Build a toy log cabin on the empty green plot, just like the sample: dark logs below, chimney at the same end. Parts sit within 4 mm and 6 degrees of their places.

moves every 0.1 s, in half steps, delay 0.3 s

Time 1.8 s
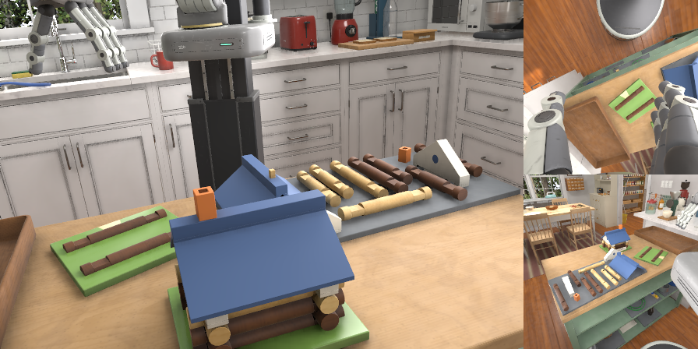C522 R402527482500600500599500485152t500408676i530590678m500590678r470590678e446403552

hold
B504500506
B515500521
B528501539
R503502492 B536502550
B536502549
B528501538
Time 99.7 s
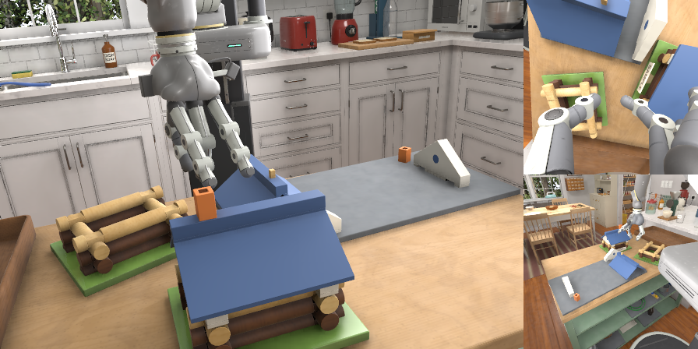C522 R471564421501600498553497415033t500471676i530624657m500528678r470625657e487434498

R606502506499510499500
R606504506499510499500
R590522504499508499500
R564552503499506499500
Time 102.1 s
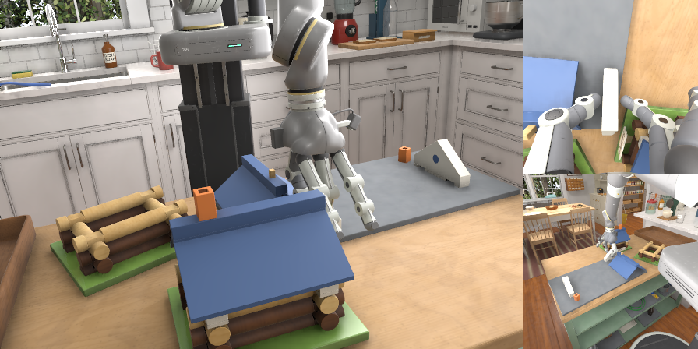C522 R517590423502600495540495408034t500471676i530624657m500528678r470625657e513454499

Rt500505500
Rt500505500m500495500
Rt500505500m500495500
Rt500499500m500495500
Rt500505498i500499501m500492497r500499501
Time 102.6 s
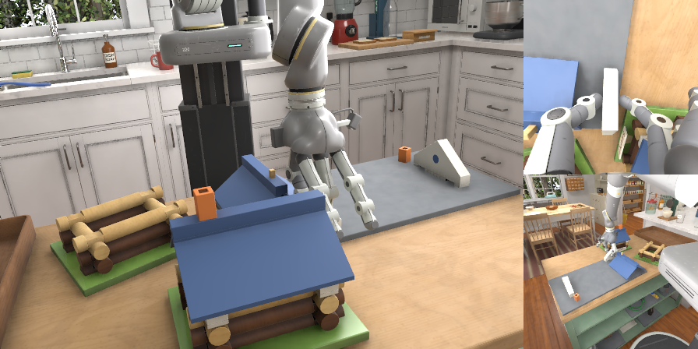C522 R517589423502600495540495408026t500474676i530624657m500524678r470625657e513454499

Rt500515494i500497503m500477490r500494505
Rt500526489i500494505m500466482r500493506
Rt500528487i500492506m500463480r500493506
R500496500i500492506m500462480r500492506
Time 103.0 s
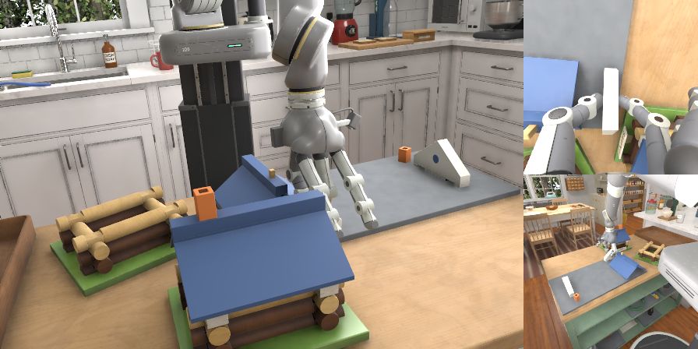C522 R517589423502600495540495408022t500475676i530624657m500520678r470625657e513454499

R500476500i500492506r500492506
R500450500t500526488i500492505r500492506
R499424501i500492505r500492505
R492408500500504500500i500492505r500492505
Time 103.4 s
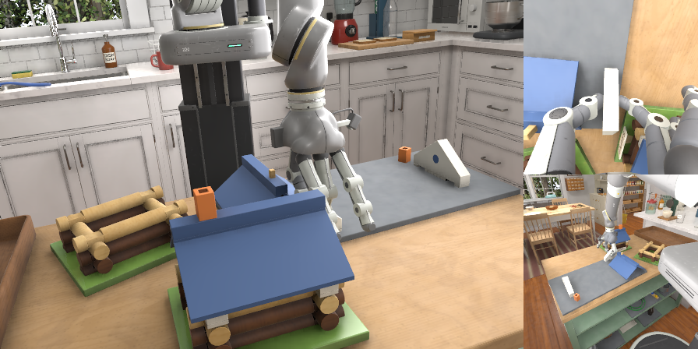C522 R517589423502600495540495408018t500478675i530617663m500519677r470617664e513454499

R466418497500514500500i500493504
R434440492501526501500i500494504r500494503e484470512
R414470489501534501500i500494504e482486498
R407488487500536500500i500494503r500495502e478494488
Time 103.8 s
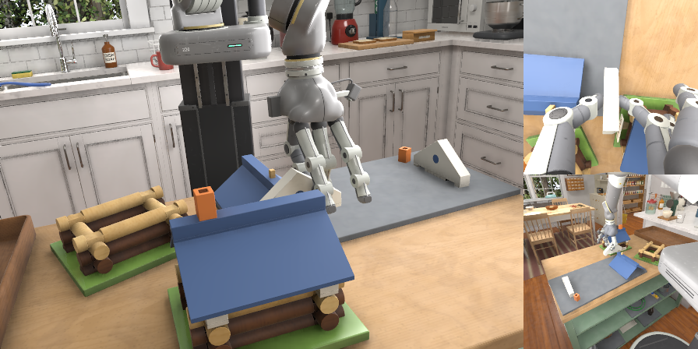C522 R516574423502600495539494408018t500478675i530607669m500519677r470606671e511444504

R403498488500538500500i500493504r500495502
R403498488501538501500
R404498490501538501500i500496502r500496502
R404496490500538500500
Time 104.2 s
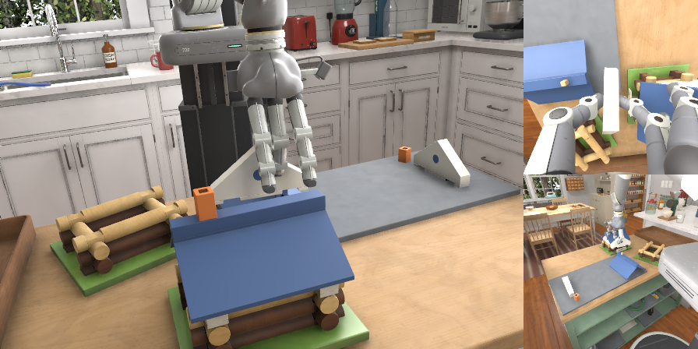C522 R499566421501600495516494401018t500478675i530600673m500519677r470600674e506439505

R404496490500536500500
R403496488499536501500e476512476
R405498488499538501500e479516476
R405498488500538500500e474518473
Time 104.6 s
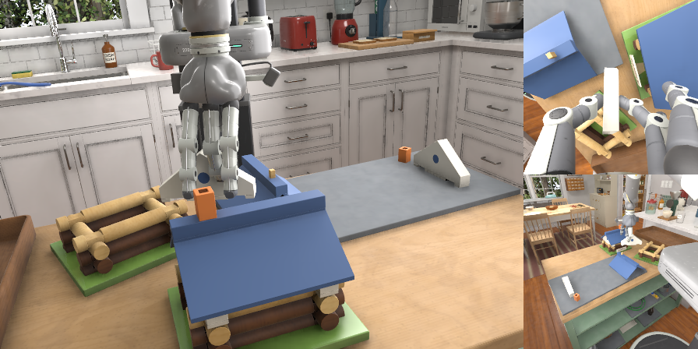C522 R478566418500600495486495401018t500478675i530594676m500519677r470595676e500440500

R403500488501538501500
R404500487499538501500
R405504488499536501500
R407506490500536500500
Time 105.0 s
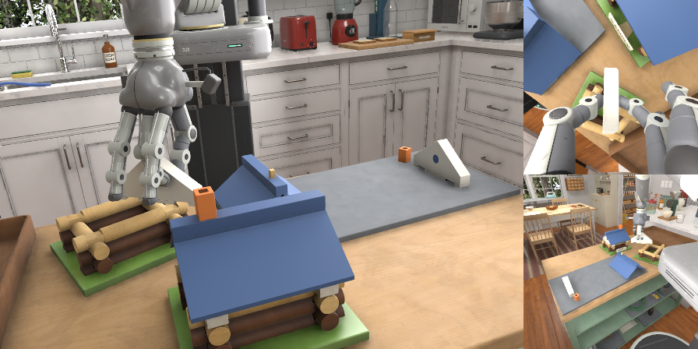C522 R456565416498600495458495409018t500478675i530594676m500519677r470595676e494443494

R408512491500536500500
R418518490499532501500
R449524493499520501500
R477528497499508501500
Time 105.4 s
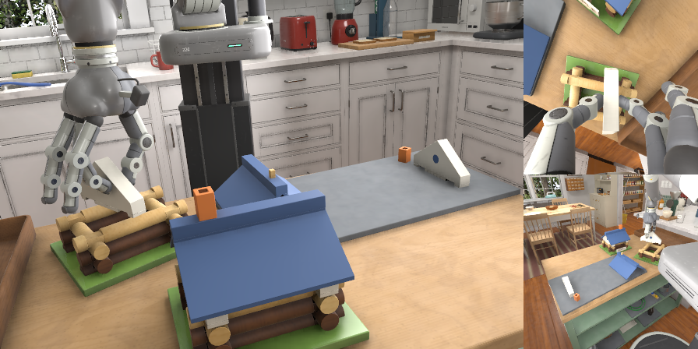C522 R432566413497600497431495427018t500478675i530594676m500519677r470595676e482450485

R494518500
hold
R500498500500500500500
hold
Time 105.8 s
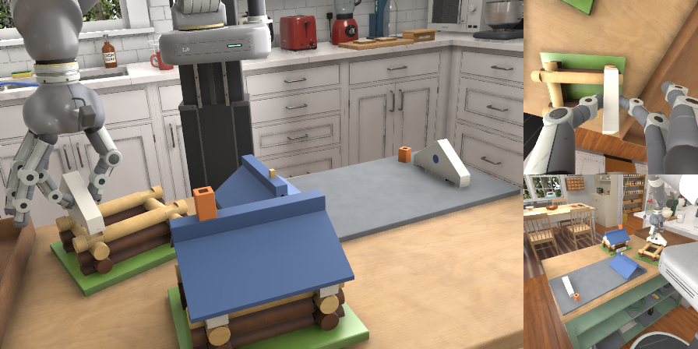C522 R422571412496600497423495437018t500478675i530594676m500519677r470595676e478454482

hold
R501502501501502501500
R501506501501502504500e514514497
R501510501
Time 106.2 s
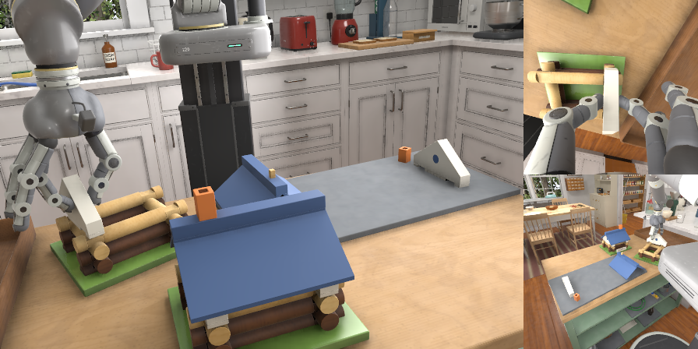C522 R422572412496600497423495437018t500478675i530594676m500519677r470595676e478455482

R501510501
R499510501
R499510501
R500508500
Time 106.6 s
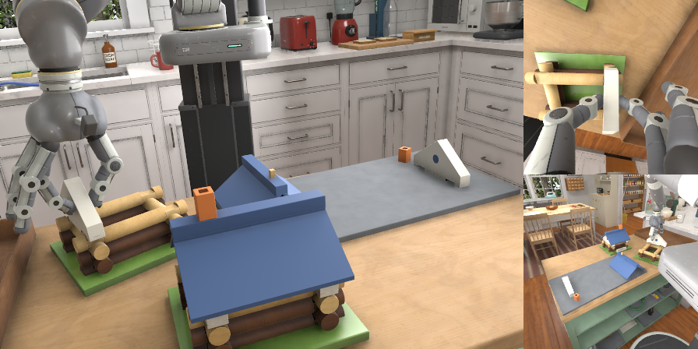C522 R423574412494600497422494438018t500478675i530594676m500519677r470595676e480457482

R500504500
hold
R500500500
hold
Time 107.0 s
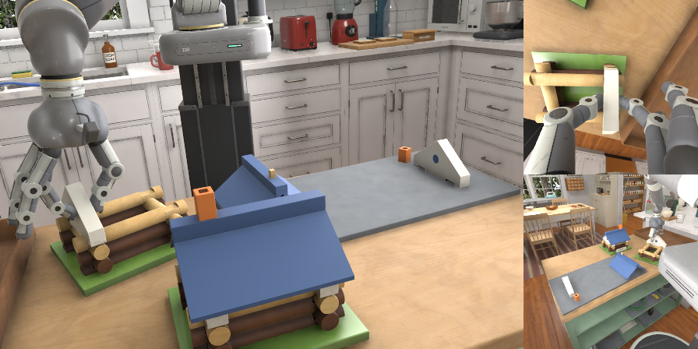C522 R422576412494600497422494438018t500478675i530594676m500519677r470595676e480458481

hold
Rt500514495m500479492
Rt500499500m500499500
Rt500498500m500501500
Rt500497500m500502500
R500502500t500497500m500503500
Rt500495500i500509496m500505500r500509496
Ri500517491m500505500r500517491
Ri500517491r500519489
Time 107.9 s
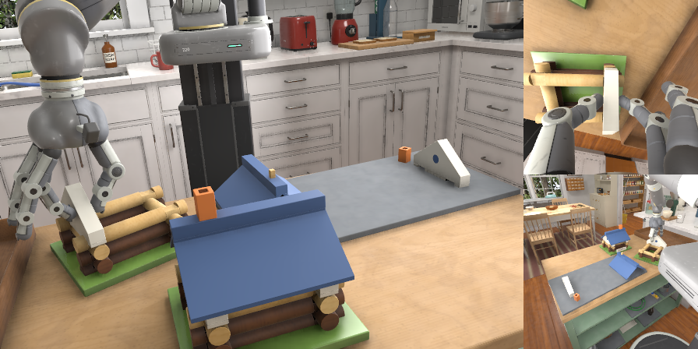C522 R422576412494600497422494438024t500475675i530594676m500522678r470595676e480458481

Ri500516490r500515490
Ri500515489r500513491
R500490500i500512491r500511491
R500472500
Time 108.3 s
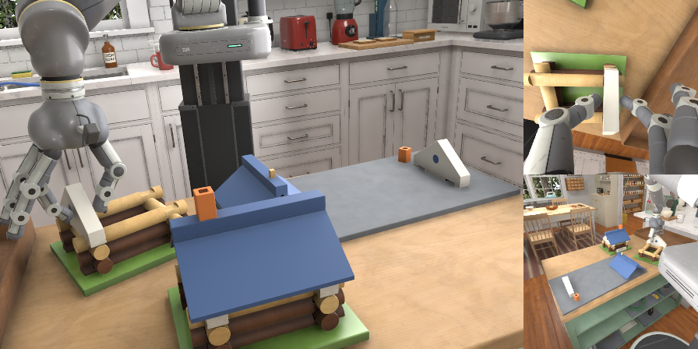C522 R422576412494600497422494438032t500471675i530608670m500527678r470609669e480458481

R513454504i500503497
R535442516501502499500i500502498r500504496
R562448527500504500500i500503497
R584470535500506500500i500505496e566466542
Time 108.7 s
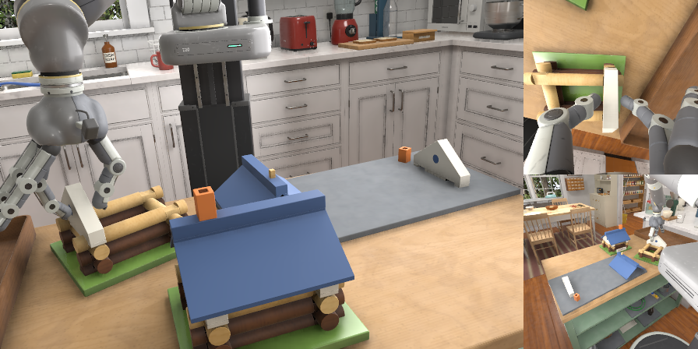C522 R422574412494600497422493438033t500471675i530623659m500527678r470621660e480456482

R597488540501506499500r500505496e573478544
R600498540503506500500i500503497e569480545
R598500541501506501500r500503497e564480549
R600502543501506499500e563484551
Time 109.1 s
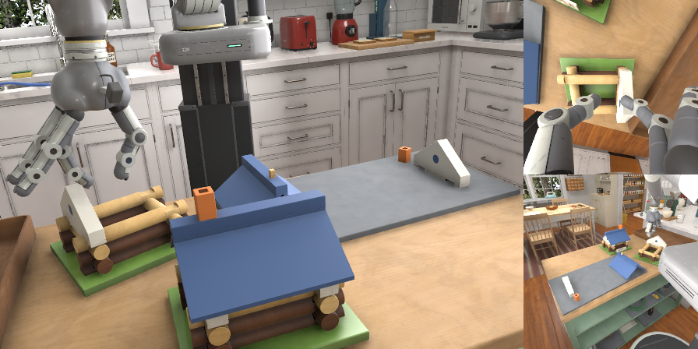C522 R435563417494600497420493440034t500471675i530622659m500528678r470622660e490447490

R600500543501506499500
R600502543
R600502543501504499500
R598500541501506499500
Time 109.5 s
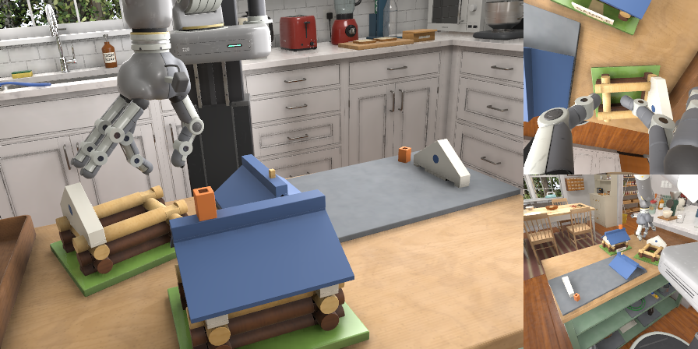C522 R457563426494600497418494444034t500471675i530625656m500528678r470625656e505443501

R598502541500506500500e553502557
R600502540500506500500e553506560
R598502541501506499500e546504559
R598500541501506499500
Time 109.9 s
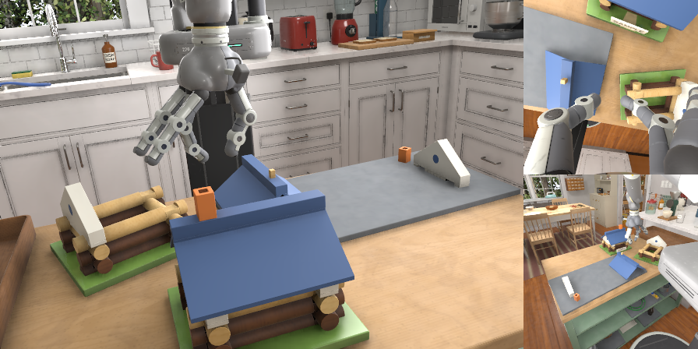C522 R479563436495600498415494447034t500471675i530625656m500528678r470625656e516440513

R598500541500506500500
R600502540500506500500
R598502541501504499500
R598502541501504499500
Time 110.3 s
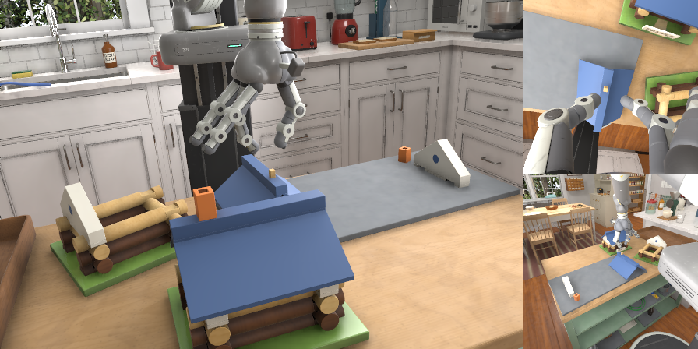C522 R502564445494600498413494451034t500471675i530625656m500528678r470625656e527441527

R598502541501506499500e533518554
R600502543500506500500
R601504541499506499500
R598504541500506497500
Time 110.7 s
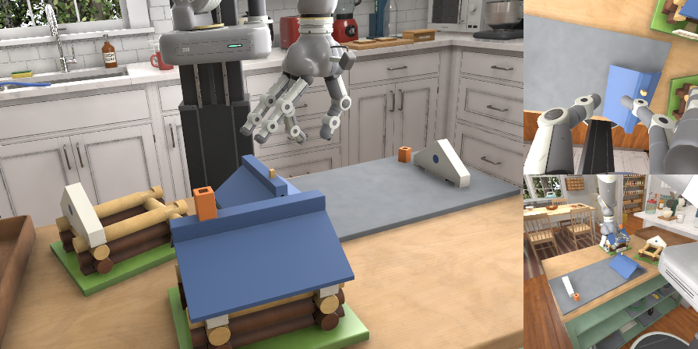C522 R524564454494600498411494455034t500471675i530625656m500528678r470625656e535443540

R597504540501506499500
R598506541500504500500e522530540
R601506541500504500500e521532539
R598506541500506497500e519534531
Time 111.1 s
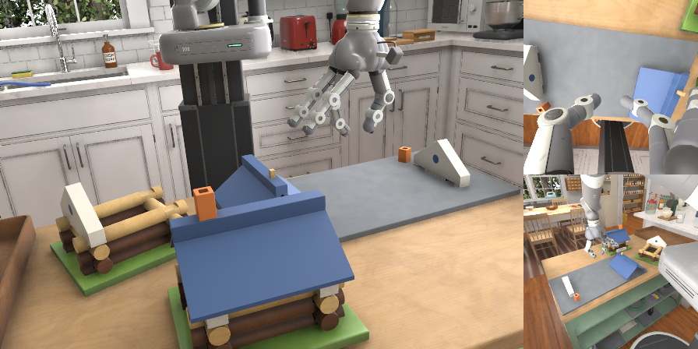C522 R546565464495600498409494460034t500471675i530625656m500528678r470625656e541448551

R597508540500506497500
R597512540500506500500
R594516540500506500500
R588522537500504497500
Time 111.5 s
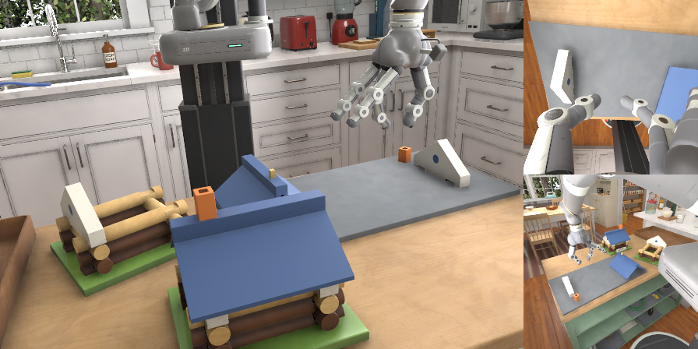C522 R568566473494600498407494464034t500471675i530625656m500528678r470625656e546455560

R566526528500502497500
R534532515500502497500
R511526503
R501512499
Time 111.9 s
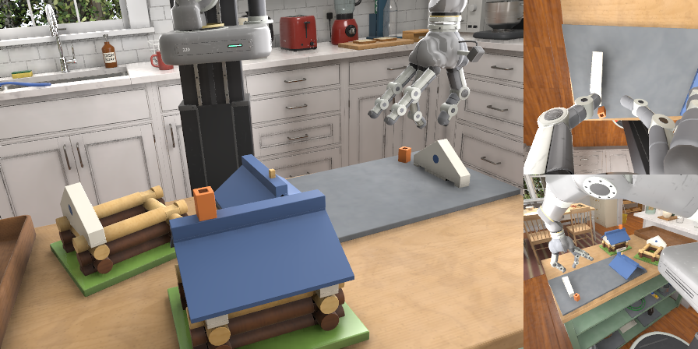C522 R589570482494600498406494468034t500471675i530625656m500528678r470625656e549464563

hold
hold
hold
R497518500
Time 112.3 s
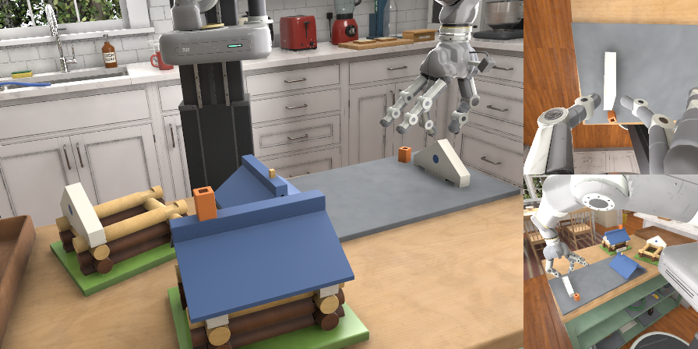C522 R594575484495600498405495469034t500471675i530625656m500528678r470625656e551468563

R497534500
R500542500e507530499
R500538500
R499530501
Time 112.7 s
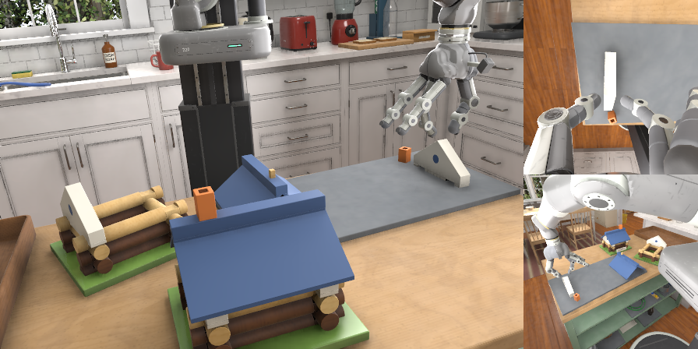C522 R594576484495600498405495469034t500471675i530625656m500528678r470625656e551469563

R499518501
R499510501
hold
hold
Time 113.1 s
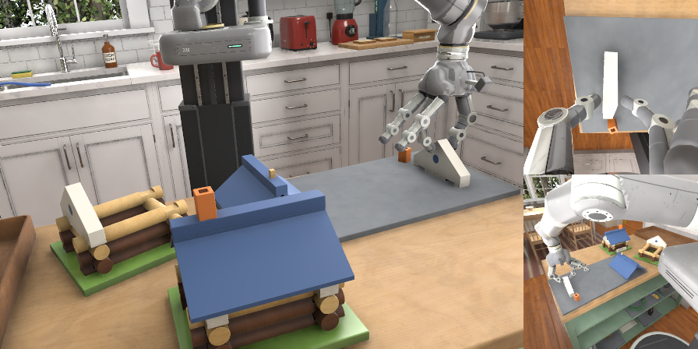C522 R594584484495600499405495469034t500471675i530625656m500528678r470625656e552474562

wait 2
R500500500t500503500m500496500
Rt500504500m500495500
hold
Rt500504500m500495500
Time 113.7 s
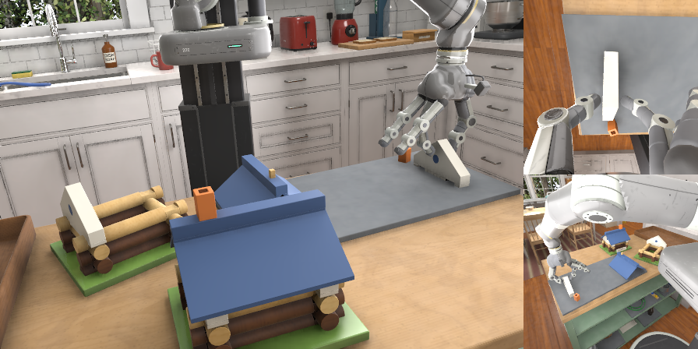C522 R594586484495600498405495469034t500471675i530625656m500528678r470625656e552475562

Rt500504500m500495500
Rt500504500m500495500
Rt500503499i500499501m500494498r500499501
Rt500513495i500494505m500479491r500494505
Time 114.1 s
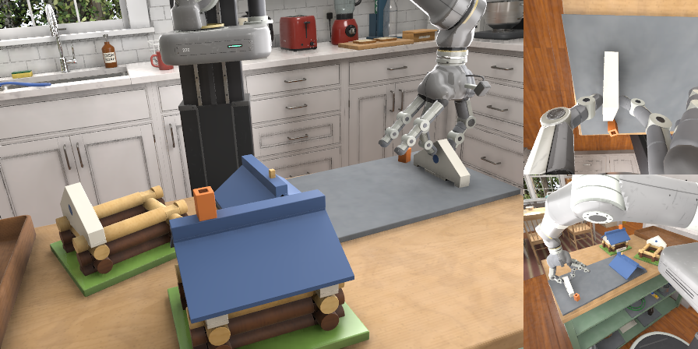C522 R594586484495600498405495469024t500475675i530625656m500522678r470625656e552475562

Rt500523490i500493506m500465482r500493506
Rt500526488i500493506m500462479r500493506
R500496500i500492506m500462479r500492506
R500480500i500492506r500492506
R496460499t500525489i500492506r500492506
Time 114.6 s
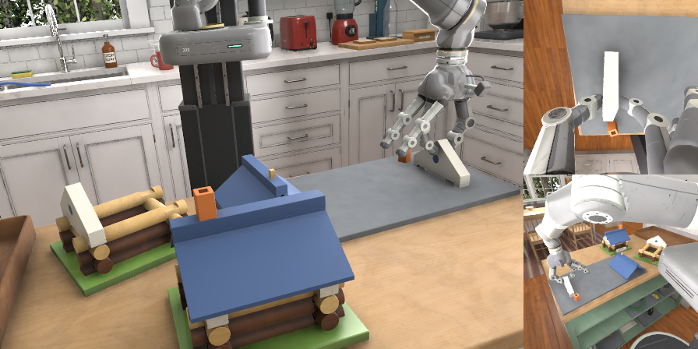C522 R594586484495600498405495469018t500477675i530620661m500519677r470620661e552475562

R485438495i500492505r500492505
R466424491500498500500i500492505r500492505
R441428482501496501500i500492505r500492505e481440510
R417442475501494501500i500492505r500492505
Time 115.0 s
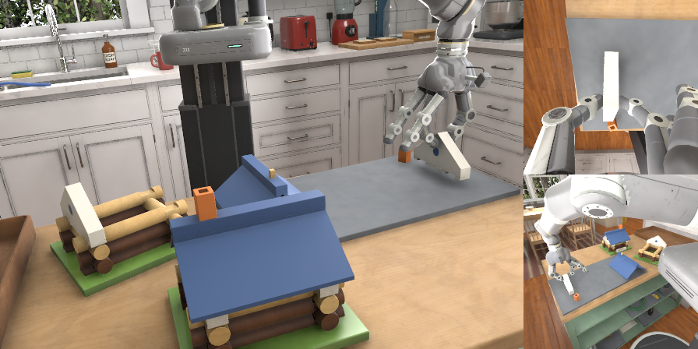C522 R593580484495600498405495469018t500478675i530611668m500519677r470611668e552472563

R407458473501494501500
R402468470500494500500
R399476470499492501500
R396480470500492503500e479462481
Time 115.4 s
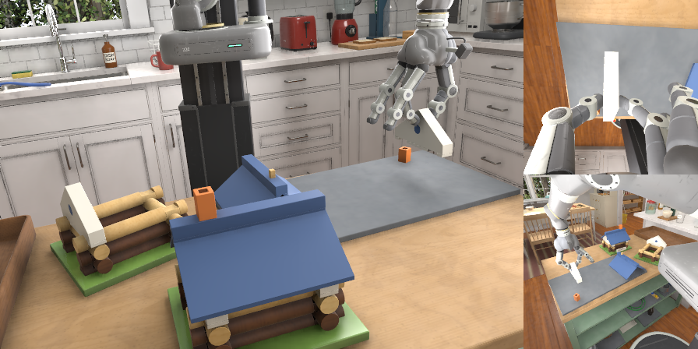C522 R579566480496600498406495465018t500478675i530601674m500519677r470601674e548459564

R399486470501494501500e481468477
R399490470501494501500
R397490469500494503500
R396492470499494501500
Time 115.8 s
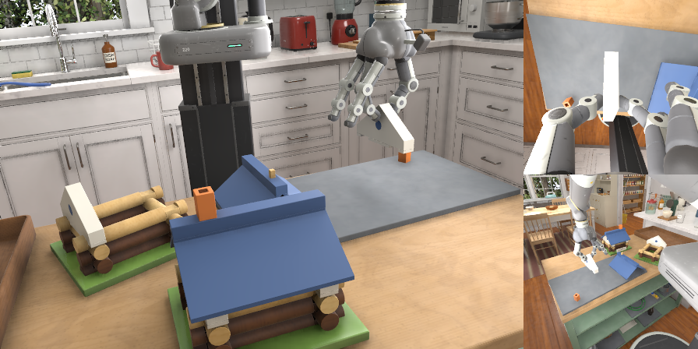C522 R556561473496600498408495460018t500478675i530599675m500519677r470599675e542447561

R397494471500492500500
R399496470500492500500
R397498469501494501500e475484454
R397498471500494503500
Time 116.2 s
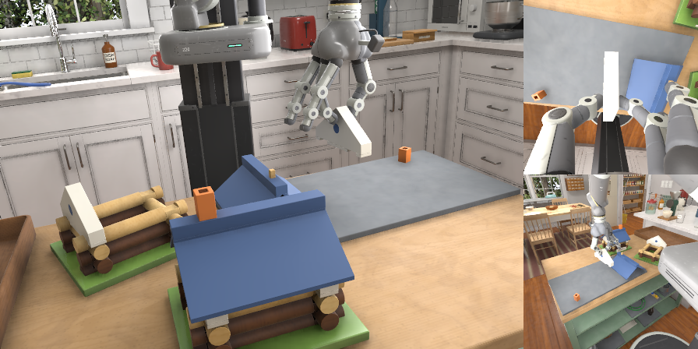C522 R531559465496600498411495454018t500478675i530599675m500519677r470599675e535438551

R399498470499494501500
R396498470500494500500
R396500470500492500500
R399500470499492501500e464492446
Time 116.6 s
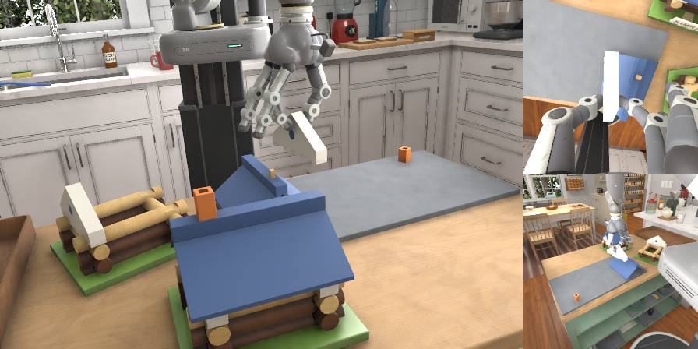C522 R511559459496600498413495450018t500478675i530599675m500519677r470599675e530435543

R399498470499494501500e464498446
R397498471500494500500
R396500470500494500500
R397502469499494501500
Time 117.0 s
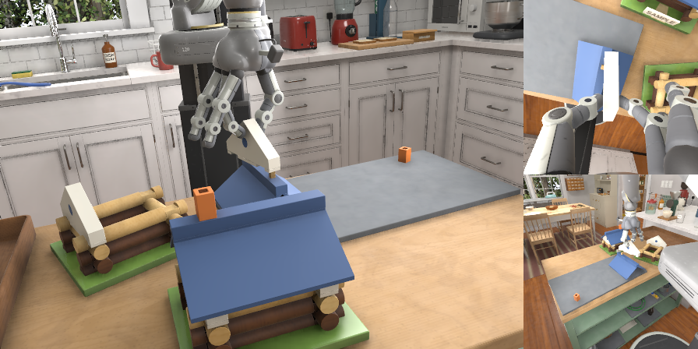C522 R488559452496600497416495445018t500478675i530599675m500519677r470599675e521431530

R399506470499494501500
R400510471500492500500e452514441
R406518472500494500500e454520441
R421528476499496501500
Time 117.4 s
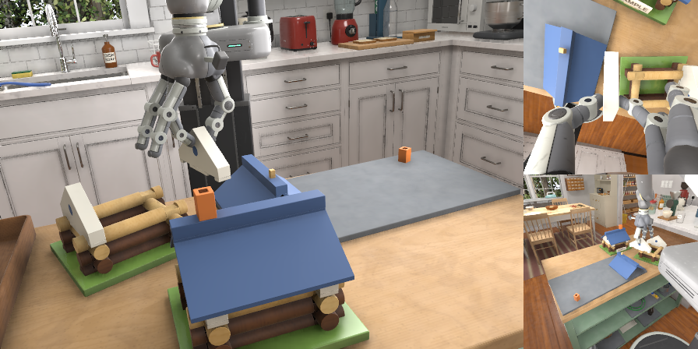C522 R462560445496600497420495441018t500478675i530599675m500519677r470599675e507431513

R451534486499496501500
R480532497
R497518500
hold
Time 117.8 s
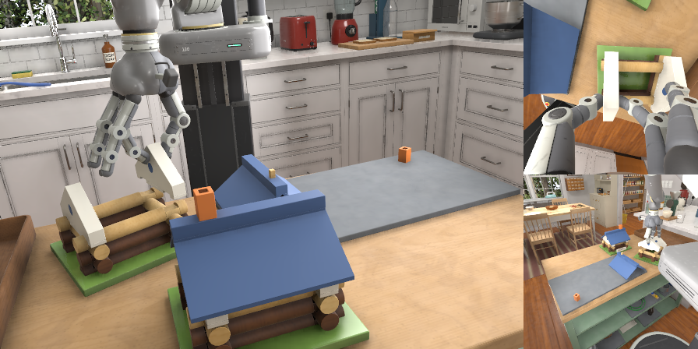C522 R446565440496600497422495438018t500478675i530599675m500519677r470599675e499435503

hold
hold
R500504500
R500508500
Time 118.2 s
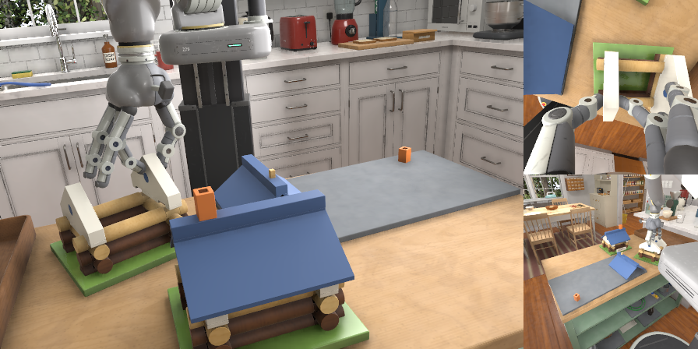C522 R445569440496600497422495437018t500478675i530599675m500519677r470599675e497437500

R500508500
R500510500
R500510500
R500508500
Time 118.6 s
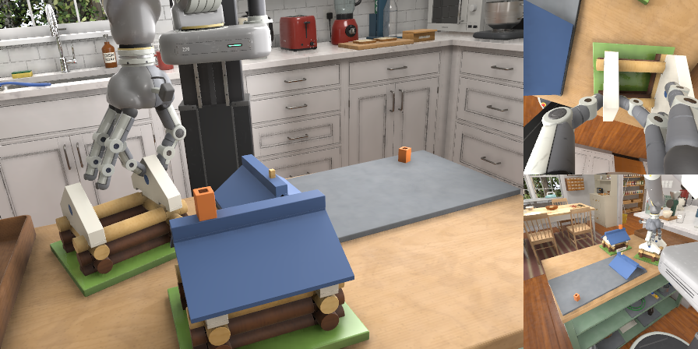C522 R445570440496600497422495437018t500478675i530599675m500519677r470599675e497437500

R500506500
R501504501499500499500
R501502501
hold
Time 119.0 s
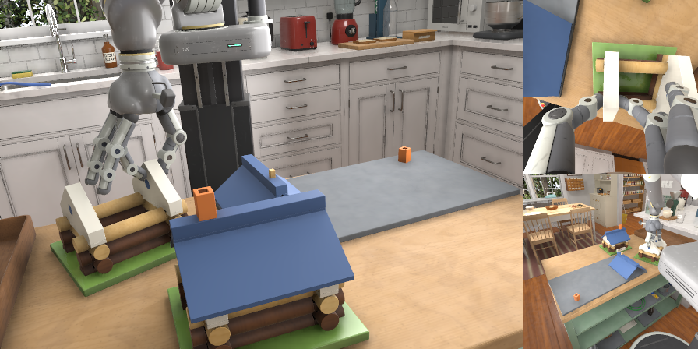C522 R445572440496600497422495437018t500478675i530599675m500519677r470599675e497439499

hold
R500500500t500513496m500479492
Rt500500501m500499500
Rt500498500m500501500
Rt500498500m500502500
Rt500497499m500503499
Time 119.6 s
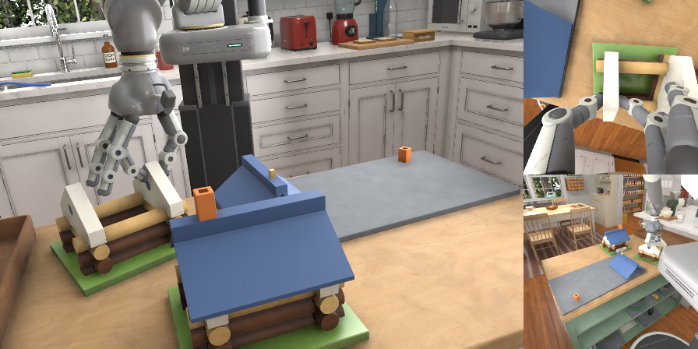C522 R445572440497600496422495437019t500477675i530599675m500519677r470599675e496439499

Rt500497499m500503499
Rt500497500m500503500
Rt500498500i500510494m500504500r500510494
R500490500t500498501i500515491m500503501r500515491
R500474500i500515490m500503501r500515490
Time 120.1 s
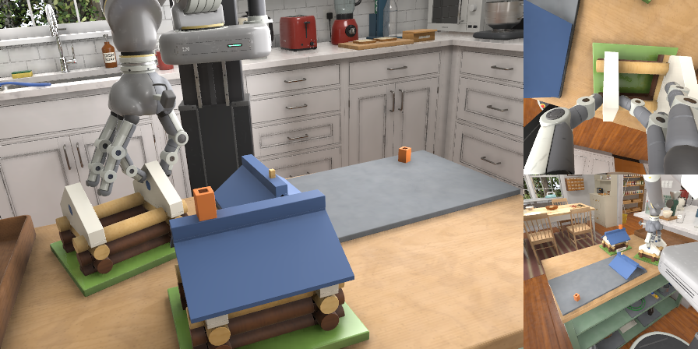C522 R445573440497600496422495437026t500474675i530599675m500523677r470599675e496439499

R510456504500502500500i500512491r500512491
R527442510500504500500i500506495r500506495
R552442519501508501500t500499500i500507494r500507494
R576458530501514501500r500507494e554480562
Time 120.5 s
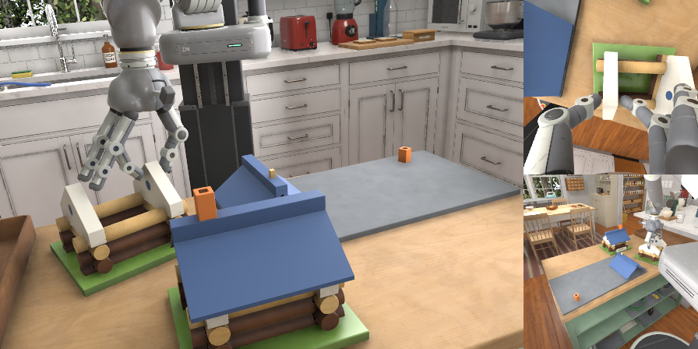C522 R445569440497600496422495438032t500471676i530613667m500527678r470613667e497435502

R591476534501516501500r500506495e563490565
R597488534501516501500e560498562
R596498536501518499500e557504559
R596506536501518499500r500506495
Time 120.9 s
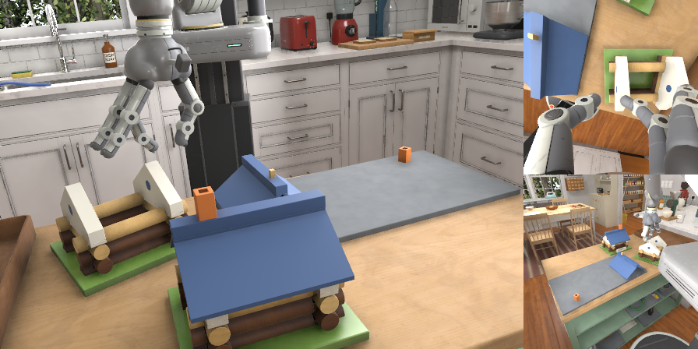C522 R455558444496600496418494443033t500471676i530614666m500527678r470614666e504430511

R594518534503516500500
R590530533501514501500
R574548528500512500500r500505496
R553564521500510497500r500505496
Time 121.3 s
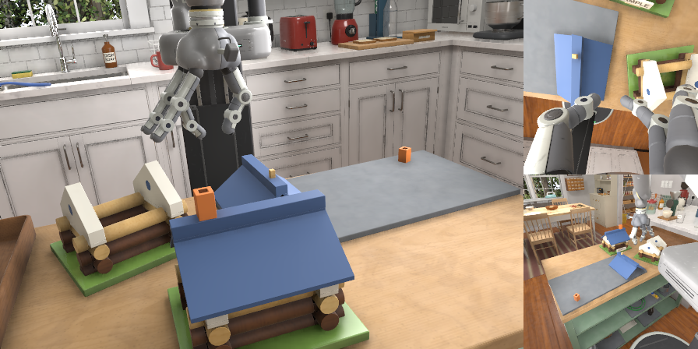C522 R480558453495600497410495456034t500470676i530614666m500527678r470617664e520432528

R530564510501506499500r500505496
R511550503r500504496
R503530503499500499500
R499512501r500503497
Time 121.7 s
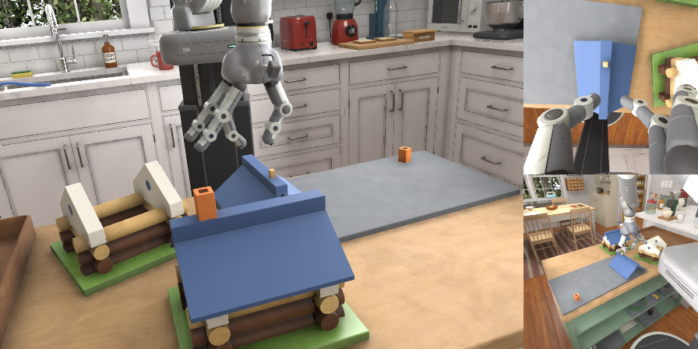C522 R494568458495600498407494463034t500470676i530614666m500527678r470621661e527437531

Rr500505496
hold
Rr500503497
R500506500e506510497
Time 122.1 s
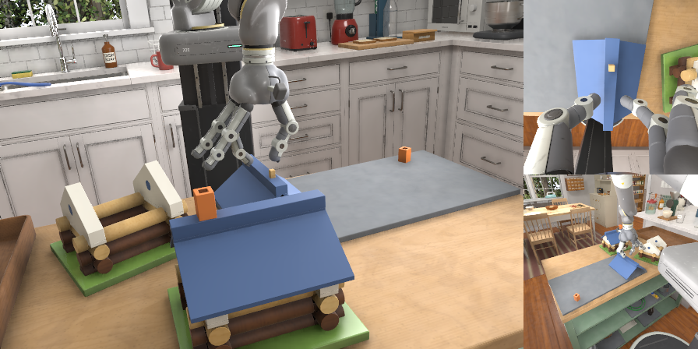C522 R495575459495600498407494464034t500470676i530614666m500527678r470621660e529442529

R500520500
R500530500
R499530499
R499524499
